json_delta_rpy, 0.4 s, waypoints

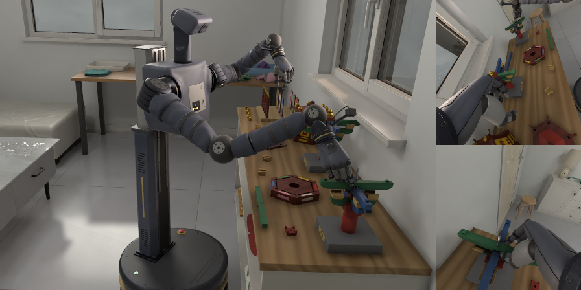R 772 -227 204, 39 21 -90, 44 -90 -1, 6, tips 15 30 124, 16 58 126, 7 45 63, -10 43 56, -22 41 51. L 340 399 330, -1 0 -100, -83 56 1, 20, tips 15 -23 124, 15 -71 125, 6 -44 74, -10 -40 66, -21 -39 60. Base. Camera 884 -1331 694, -42 84 -35, 89 46 3

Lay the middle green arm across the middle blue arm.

{"right": {"position": {"x": -0.1, "y": 0.1, "z": -17.5}, "rotation": {"roll": 0.1, "pitch": -0.1, "yaw": -0.2}, "grip": 0.00, "thumb": {"thumb_x": 1.3, "thumb_y": 14.1, "thumb_z": -4.0}, "index": {"index_x": 2.1, "index_y": -14.1, "index_z": -5.2}, "middle": {"middle_x": 0.0, "middle_y": 0.0, "middle_z": -0.1}, "ring": {"ring_x": -0.3, "ring_y": -0.1, "ring_z": -0.1}, "little": {"little_x": 0.4, "little_y": 0.0, "little_z": -0.1}}, "left": {"position": {"x": -0.5, "y": -0.1, "z": -0.1}, "thumb": {"thumb_x": 0.1, "thumb_y": 0.1, "thumb_z": 0.0}, "index": {"index_x": -0.1, "index_y": 0.3, "index_z": -0.1}, "middle": {"middle_x": -0.1, "middle_y": -0.1, "middle_z": 0.2}, "ring": {"ring_x": 0.0, "ring_y": 0.0, "ring_z": 0.1}, "little": {"little_x": 0.7, "little_y": -0.1, "little_z": -0.5}}}
